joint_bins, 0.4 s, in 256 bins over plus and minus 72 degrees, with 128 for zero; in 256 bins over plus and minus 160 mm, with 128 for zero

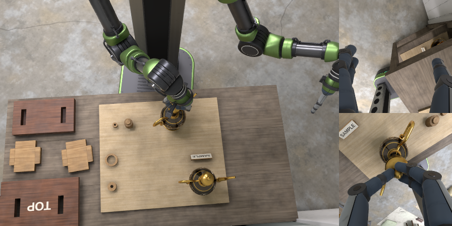R joints -41 22 117 16 -106 160, 427 113 261, 0 -7 -100, -34 -94 7, 1, tips 0 -9 144, 12 7 145, -12 11 146. L joints 73 23 95 44 -110 98, 305 701 162, 5 12 -99, 91 -42 0, 126, tips 0 75 145, 12 -74 147, -12 -74 147. Torso joints 666. Base. Camera 769 84 1388, -27 1 -96, -7 100 3

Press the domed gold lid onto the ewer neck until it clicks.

128 128 128 128 128 128 84 128 105 132 128 148 130 128 149 131 128 128 128 128 128 128 255 128 128 128 128 128 128 128 128 128 128 128 128 128
